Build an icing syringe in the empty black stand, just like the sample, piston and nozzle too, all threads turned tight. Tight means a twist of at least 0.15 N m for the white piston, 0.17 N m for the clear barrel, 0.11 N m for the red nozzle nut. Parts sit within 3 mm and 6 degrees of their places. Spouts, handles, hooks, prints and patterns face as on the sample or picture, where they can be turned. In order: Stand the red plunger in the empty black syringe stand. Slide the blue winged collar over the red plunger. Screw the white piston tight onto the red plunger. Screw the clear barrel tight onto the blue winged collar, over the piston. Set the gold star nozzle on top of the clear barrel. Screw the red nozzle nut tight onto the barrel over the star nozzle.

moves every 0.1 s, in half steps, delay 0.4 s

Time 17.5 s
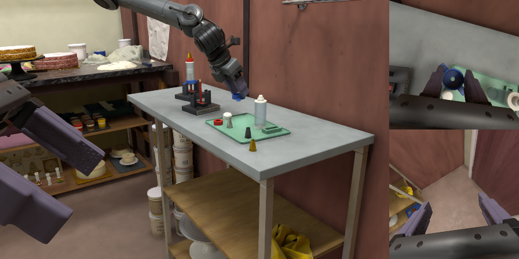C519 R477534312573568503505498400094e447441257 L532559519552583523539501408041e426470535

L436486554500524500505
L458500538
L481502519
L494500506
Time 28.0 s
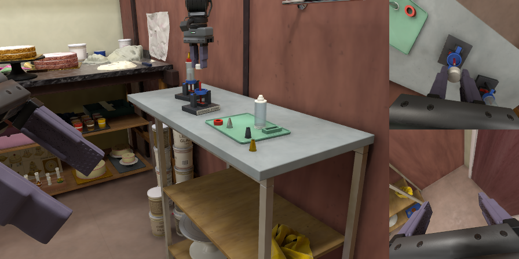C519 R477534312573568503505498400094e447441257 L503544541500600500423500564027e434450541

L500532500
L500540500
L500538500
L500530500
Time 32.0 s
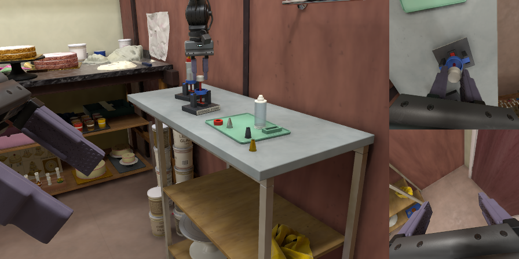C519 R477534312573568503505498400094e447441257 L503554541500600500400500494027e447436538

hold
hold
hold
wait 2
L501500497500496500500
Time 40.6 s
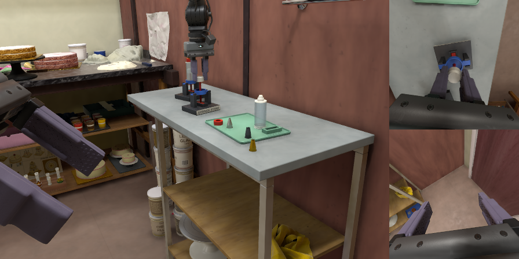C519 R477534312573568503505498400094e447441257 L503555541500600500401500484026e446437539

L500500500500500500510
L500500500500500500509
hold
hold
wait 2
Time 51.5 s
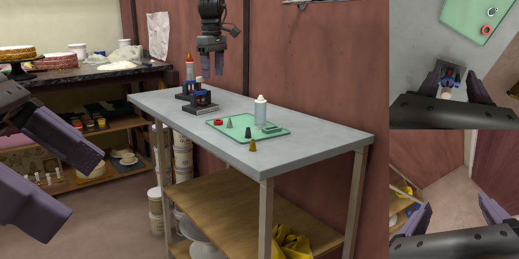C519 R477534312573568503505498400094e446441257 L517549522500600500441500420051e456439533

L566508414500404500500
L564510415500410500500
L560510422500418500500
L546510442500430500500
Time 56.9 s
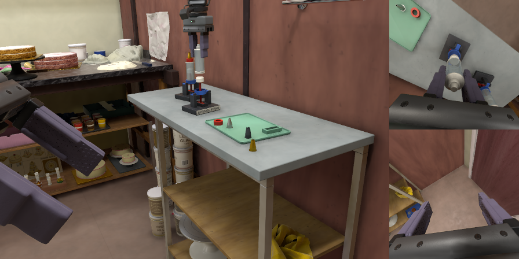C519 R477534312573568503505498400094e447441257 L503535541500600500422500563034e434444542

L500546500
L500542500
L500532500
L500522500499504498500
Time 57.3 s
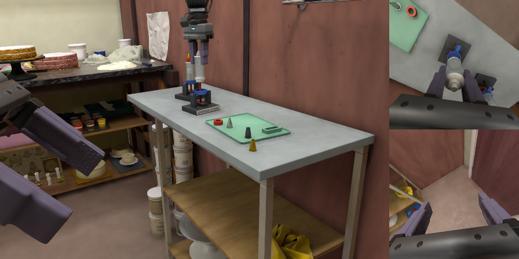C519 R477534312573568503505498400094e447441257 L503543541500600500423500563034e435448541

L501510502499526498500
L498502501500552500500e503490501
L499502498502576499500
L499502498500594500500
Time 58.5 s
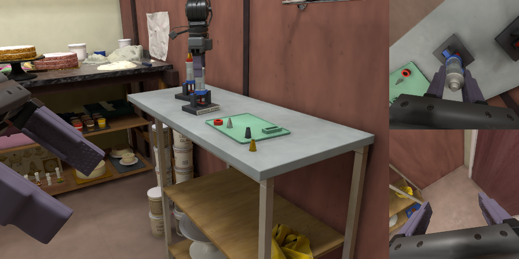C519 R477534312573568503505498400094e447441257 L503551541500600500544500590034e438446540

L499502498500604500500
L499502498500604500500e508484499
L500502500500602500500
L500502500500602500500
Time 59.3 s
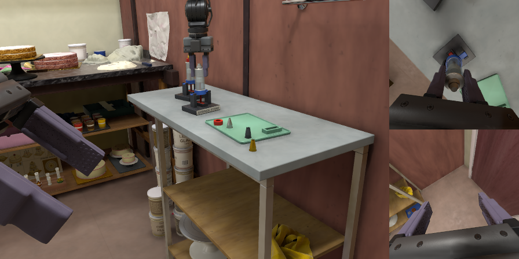C519 R477534312573568503505498400094e446441257 L503551541500600500590500457034e441442540

L500502500502602499500
L500502500500602500500
L500502500500602500500
L500502500500602500500
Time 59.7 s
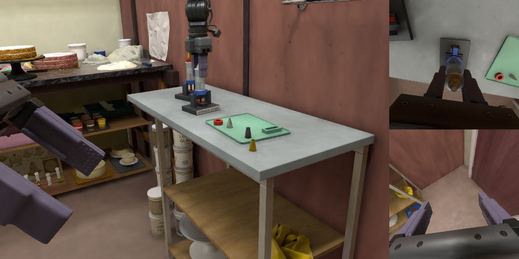C519 R477534312573568503505498400094e447441257 L503551541500600500543500410034e441440540

L500502500500602500500
L500502500500602500500
L500502500500602500500
L500502500500600500500
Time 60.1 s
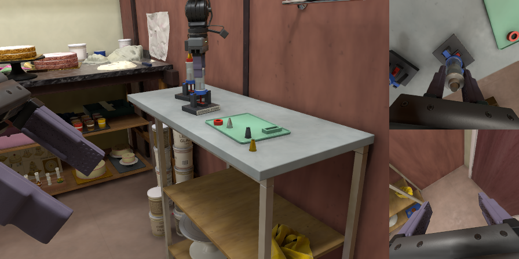C519 R477534312573568503505498400094e447441257 L503552541500600500458500409034e444437540

L500502500500586500500
L500502500500566500500
L500502500500536500500
hold
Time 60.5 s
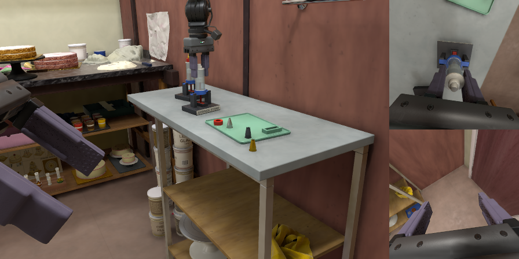C519 R477534312573568503505498400094e447441257 L503552541500600500406500465034e446434539

hold
L500502500500500500508
hold
hold
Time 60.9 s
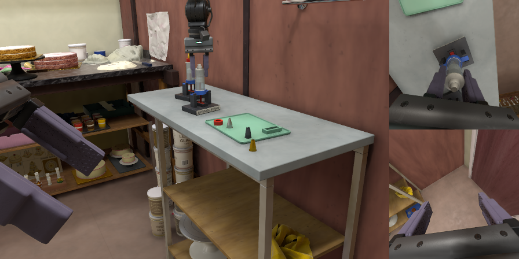C519 R477534312573568503505498400094e447441257 L503552541500600500400500495034e446433539

hold
L500498500500494500500
L500498500500472500500
L500500500500444500500
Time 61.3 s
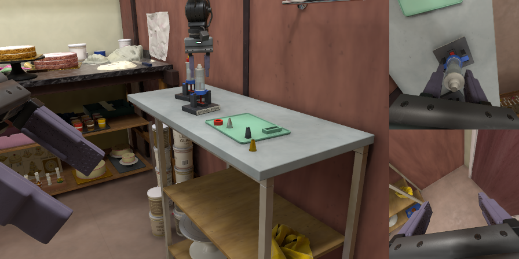C519 R477534312573568503505498400094e447441257 L503552541500600500400500496042e447433539

L500500500500420500500
L500500500500402500500
L501500502500394500500
L500500500500392500500
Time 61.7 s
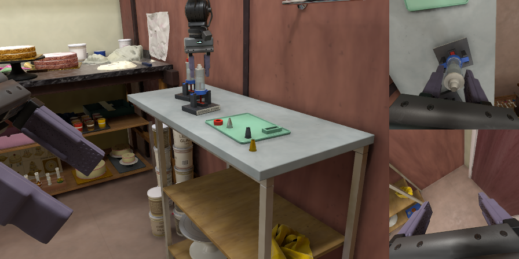C519 R477534312573568503505498400094e447441257 L503552541500600500403500474042e446434539

L500500500500394500500
L500500500500394500500
L500500500500392500500
L500500500500392500500e496508501
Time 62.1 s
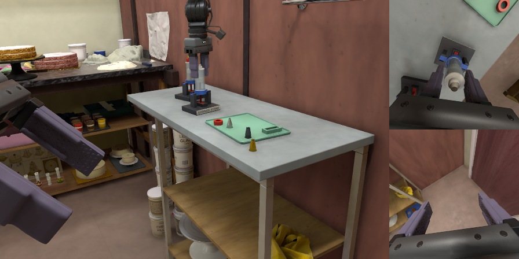C519 R477534312573568503505498400094e447441257 L503552541500600500450500413042e443438540

L500500500501392502500
L502500499500394500500
L500500500500394500500
L498500501500396500500
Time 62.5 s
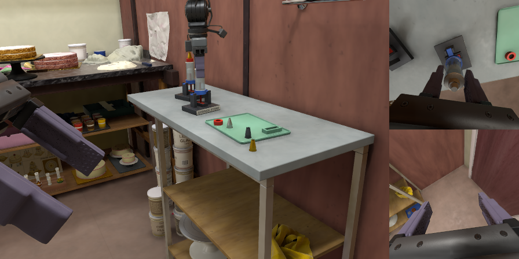C519 R477534312573568503505498400094e447441257 L502552541500600500529500404042e441441540

L500500500500410500500
L500500500500432500500
L500500500500462500500
hold
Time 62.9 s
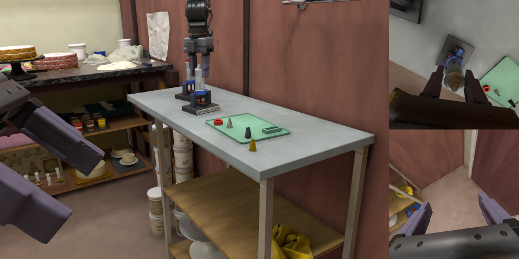C519 R477534312573568503505498400094e447441257 L503552541500600500589500455042e440444540

hold
L500500500500500500492
hold
hold
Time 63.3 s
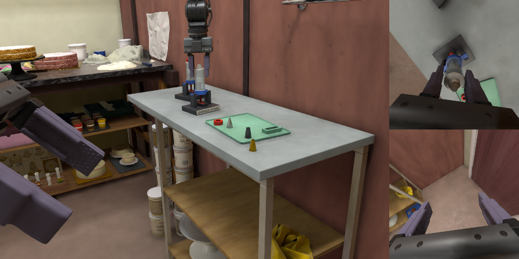C519 R477534312573568503505498400094e447441257 L503552541500600500599500486042e439445540

hold
hold
L500500500500500500497
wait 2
L500500500500504500496
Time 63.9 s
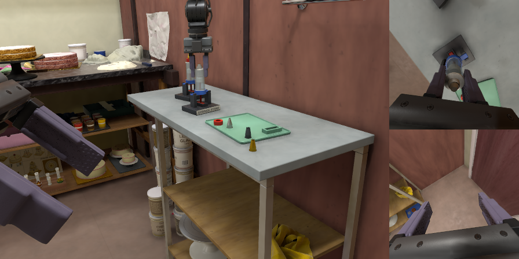C519 R477534312573568503505498400094e447441257 L503552541500600500599500487034e439445540

L500500500500524500509
L500500500500548500490e508490499
L500500500500572500500
L500502500500586500500
L500502500500592500509
L500502500500594500500
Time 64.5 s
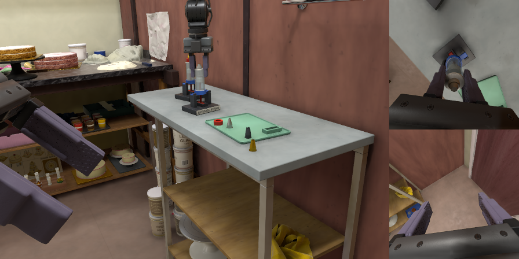C519 R477534312573568503505498400094e447441257 L503552541500600500595500468034e440444540

L500502500500594500490
L500502500502594499500e508486499
L500502500502594499509
L500502500500594500500
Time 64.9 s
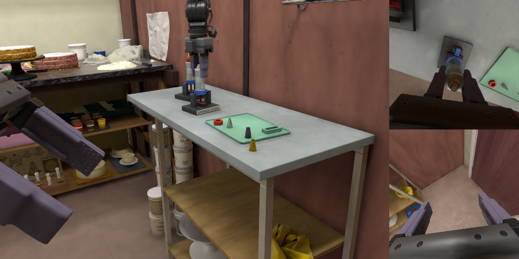C519 R477534312573568503505498400094e447441257 L503552541500600500553499415033e441442540

L500502500500594500490
L500502500500594500500
L500502500500594500500
L500502500500592500509e513480495
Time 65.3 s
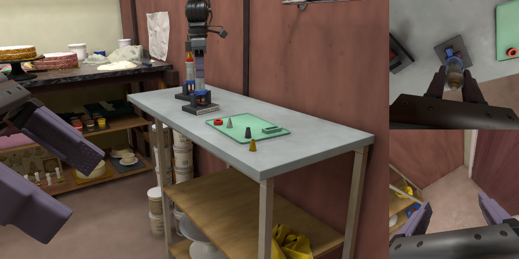C519 R477534312573568503505498400094e447441257 L503552541500600500484500401033e442439540

L500502500500578500500
L500500500500560500500
L498500501500534500500
L500500500500512500500
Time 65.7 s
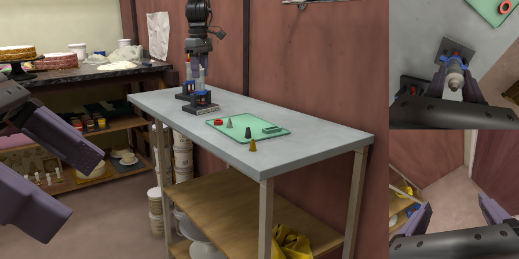C519 R477534312573568503505498400094e447441257 L503552541500600500424500435034e444436539

hold
L499500498500500500505
hold
L500500500
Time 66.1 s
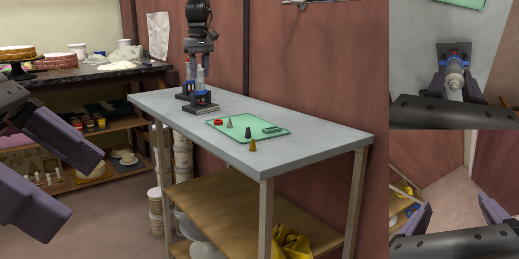C519 R477534312573568503505498400094e447441257 L503552541500600500409500459034e445435539

hold
hold
hold
L500500500500504500500
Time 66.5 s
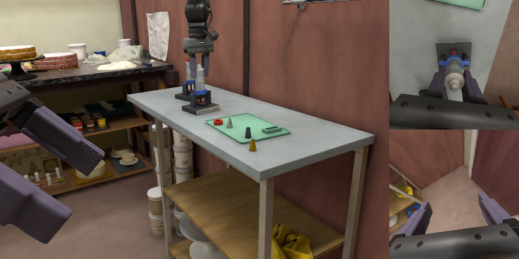C519 R477534312573568503505498400094e447441257 L503552541500600500409500459034e445435539

L500500500500522500500
L500500500500538500500
L502500499500530500500
hold
L500500500
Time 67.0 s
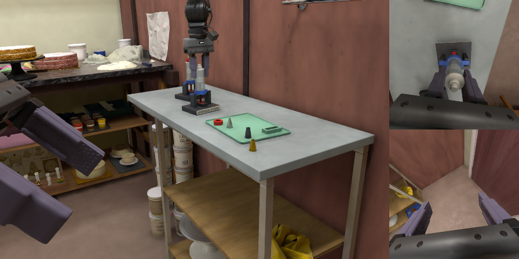C519 R477534312573568503505498400094e447441257 L503552541500600500406500465034e445435539

hold
L500500500500504500513
hold
hold
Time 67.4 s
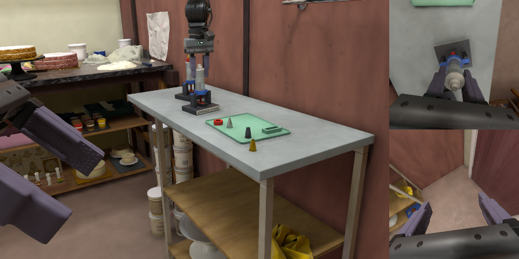C519 R477534312573568503505498400094e447441257 L503552541500600500403500476034e446434539

hold
hold
hold
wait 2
L499486498
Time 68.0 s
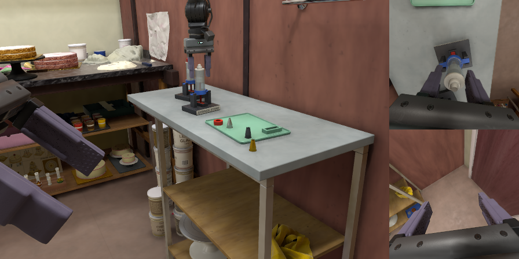C519 R477534312573568503505498400094e447441257 L503552541500600500403500477047e446434539

L503474490497496499500
L510476469495488498500
L518488441491480499485
L527498412488474496500
L535506393485470494500
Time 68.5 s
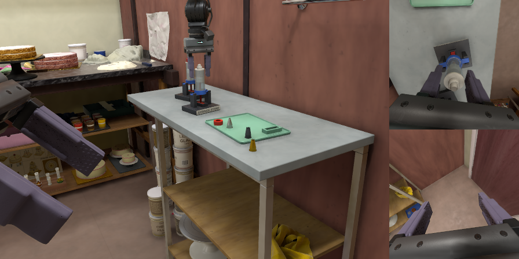C519 R477534312573568503505498400094e447441257 L503550540500600499403500477047e444433539

L537512386485466493500
L540514383484462491500
L538516383483460489500
L540518383483458487500e524530483
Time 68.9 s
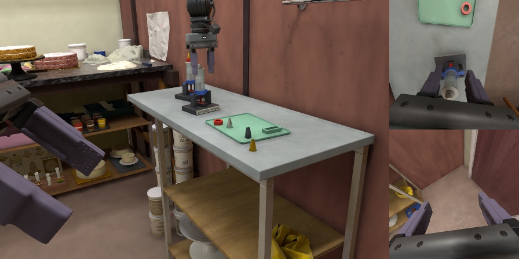C519 R477534312573568503505498400094e447441257 L507548526504600493408501462044e447435538

L541520384485456486500e525532481
L541522386486456484500e524540479
L540526389485458482500e527546474
L541526391487458481500
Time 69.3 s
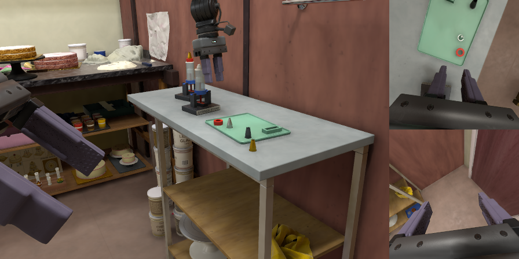C519 R477534312573568503505498400094e446441257 L516551499514597483423500436032e451441535

L541528391490460482500
L539532393492462484500
L536536401495466485500
L533536410497470484500
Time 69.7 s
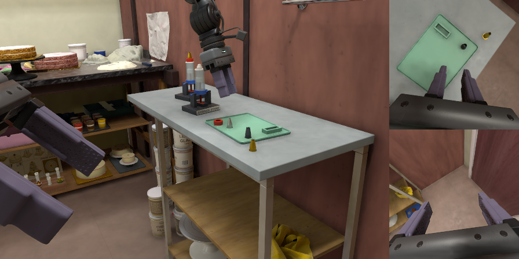C519 R477534312573568503505498400094e447441257 L525557474532593480448500415032e458451529

L526530434497474486500
L515524459499480490500
L507514483500488494500
L502504495
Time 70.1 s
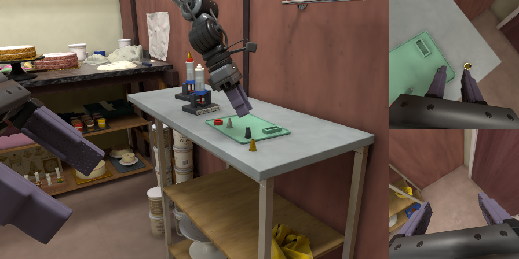C519 R477534312573568503505498400094e447441257 L534564451548587486473499404032e467465515

hold
hold
L500514500
L500530500
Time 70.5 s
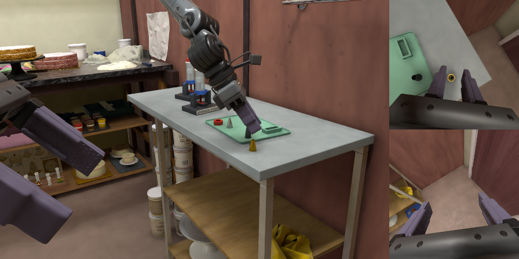C519 R477534311573568503505498400094e447441257 L536568443555583492486500401032e468470509

L500540500
L500544500
L500536500
L500526500
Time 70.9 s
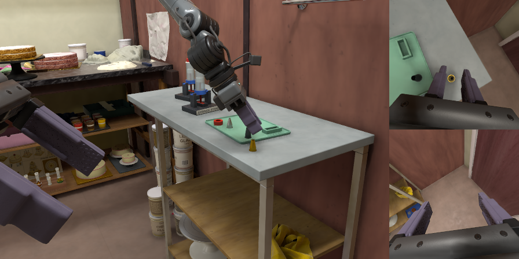C519 R477534312573568503505498400094e447441257 L537570443555583492486500401032e468471508

hold
hold
L500500500
L500500500500500500482
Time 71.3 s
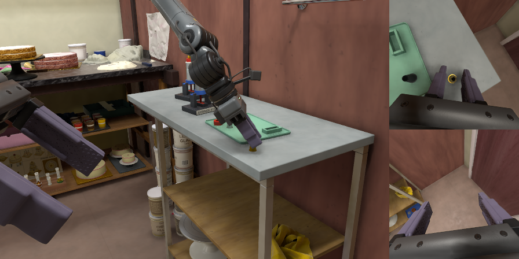C519 R477534312573568503505498400094e447441257 L537578443555583492486500401032e468475505

hold
hold
hold
hold
hold
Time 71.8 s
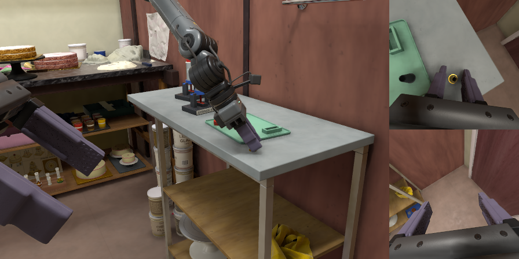C519 R477534312573568503505498400094e447441257 L537580443555583492486500401032e468475504

hold
hold
hold
hold
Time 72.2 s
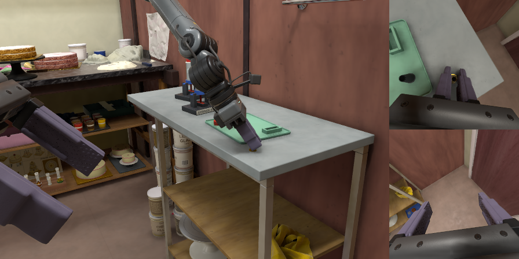C519 R477534312573568503505498400094e447441257 L537579443555583492486500401015e468475505

L501480502500498500500
L498458507500494500500
L492438532500486500500e491466541
L482426559500478500500
L476426584500470500500
L469434600501464502500
L467442607501460502500
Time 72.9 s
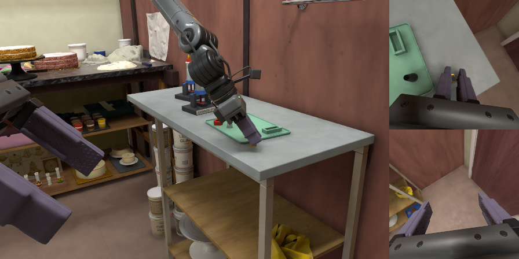C519 R477534311573568503505498400094e447441257 L536573445555583494489500401015e467471510

L466448611500458500500
L463454614500454500500
L462458617500452500500
L462460617500450500500e462478530
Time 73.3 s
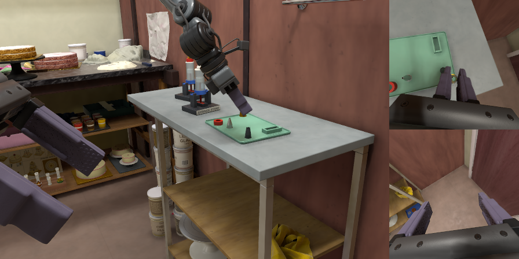C519 R477534312573568503505498400094e447441257 L531557464554584507513500401015e457464524

L463462619503450501500
L463464619503450501500
L458468618501452502500
L456470619500454500500
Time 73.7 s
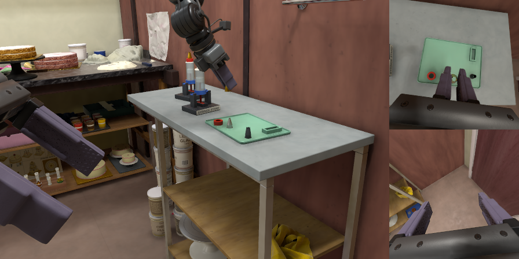C519 R477534312573568503505498400094e447441257 L522547489549583525546499411015e446459533

L458472618500456500500
L461476613501460502500
L466482603501464502500
L472492577500470500500
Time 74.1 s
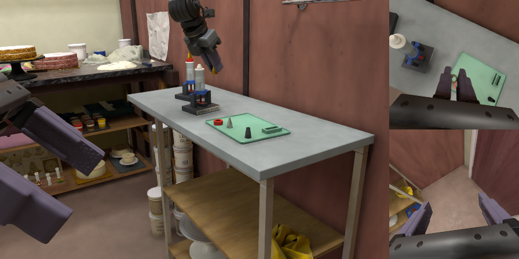C519 R477534312573568503505498400094e447441257 L514539515537583541575499434015e438454538

L480500551500478500500e491488505
L489502525502488499500
L498500507
hold
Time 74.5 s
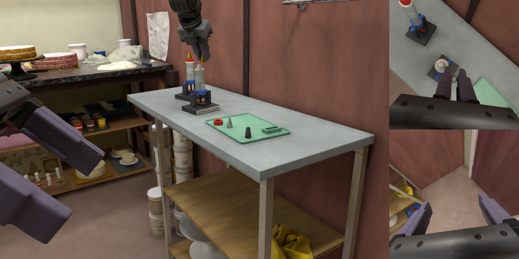C519 R477534312573568503505498400094e447441257 L506534536524584549590500456015e432450541

L500502500501500502500
hold
hold
L500512500
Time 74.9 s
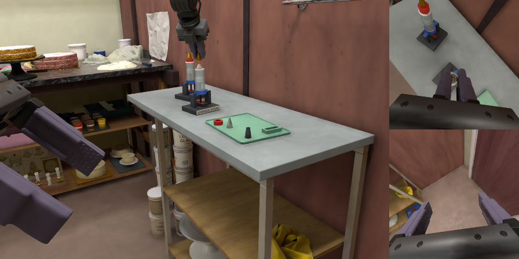C519 R477534312573568503505498400094e447441257 L504534543520583552594499466015e430449542

L500524500500502500500
L499524498
L500518500
L501510502
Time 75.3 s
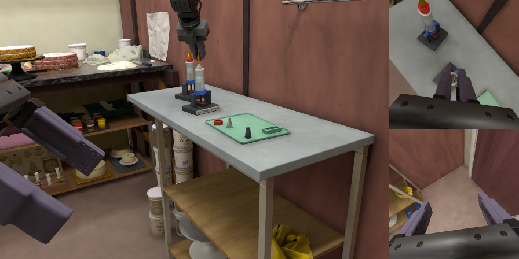C519 R477534312573568503505498400094e447441257 L504535543519583552594500466015e431449542

L500504500
hold
hold
L500500500498500501492
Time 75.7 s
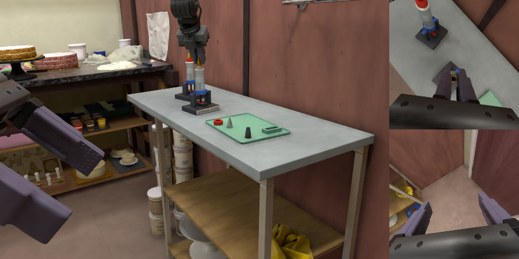C519 R477534312573568503505498400094e447441257 L504540543519583552594500465015e431451541

L500500500498500501512
hold
hold
hold
hold
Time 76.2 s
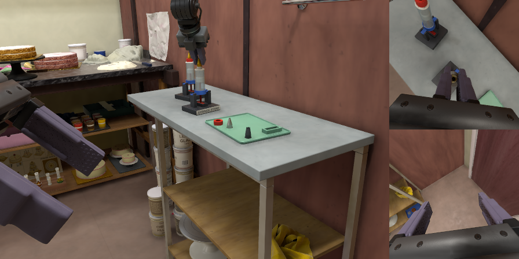C519 R477534312573568503505498400094e447441257 L504540543519584551594500465015e431451541

hold
hold
hold
L499482498500496500500
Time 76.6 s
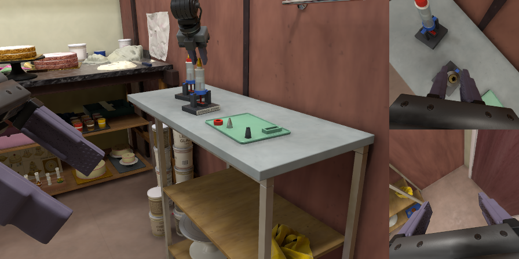C519 R477534312573568503505498400094e447441257 L504540543519584551594500465027e431451541

L500468494496492501500
L504474480488480502500e532490493
L507488464480466505500e557484487
L510504444476454504513e577476478
L517526420467442503500e584480469
L523548401461432498500e581488464
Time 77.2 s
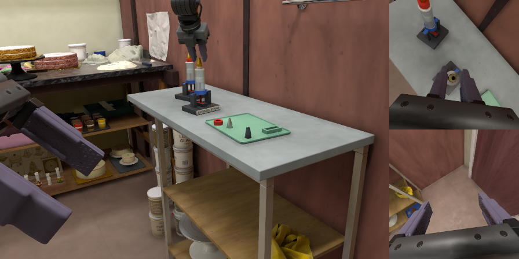C519 R477534312573568503505498400094e447441257 L504535542516585550595500470027e434449541

L526562396460426495500e561494468
L527570400463430490500e538514474
L528578408468438486500e516540480
L524586418474450486500
